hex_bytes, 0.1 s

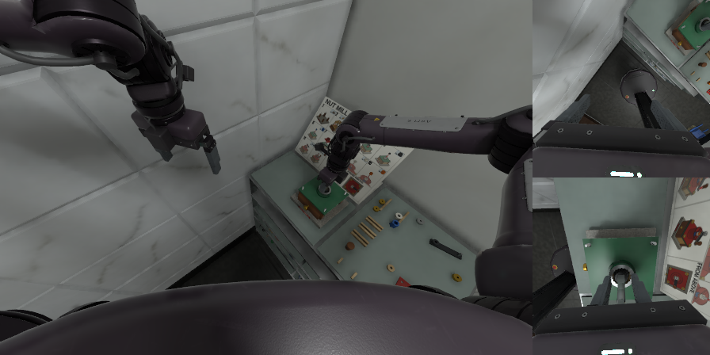R 233 604 384, 0 100 -1, 76 0 65, 36. L -163 306 258, 0 100 0, 95 0 -30, 110. Base. Camera 746, 0 82 57, 100 0 0

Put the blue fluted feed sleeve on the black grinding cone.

801804767800800800A178047FE801800800800000800800800
